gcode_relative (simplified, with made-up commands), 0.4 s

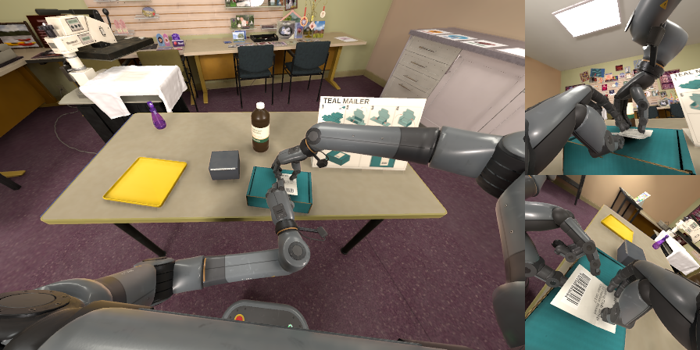R 570 -36 806, -4 1 -100, 15 99 0, 30, tips 17 22 124, 26 69 124, 6 69 123, -15 72 121. L 497 -28 824, 88 -6 -47, -43 -54 -73, 20, tips 16 -19 122, 25 -68 125, 6 -44 73, -13 -41 64. Base. Head 6 49. Camera 126 8 1309, 66 6 -75, 10 -100 0

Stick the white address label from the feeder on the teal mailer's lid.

T1 G91 G1 X0.0 Y0.0 Z0.0 A0.0 B0.0 C0.0 S30.6
T2 G91 G1 X-15.5 Y0.9 Z0.6 A0.0 B0.0 C0.0 S25.3
T2 M100 (thumb) 0.6 -1.4 1.5
T2 M100 (middle) 0.0 0.4 1.2
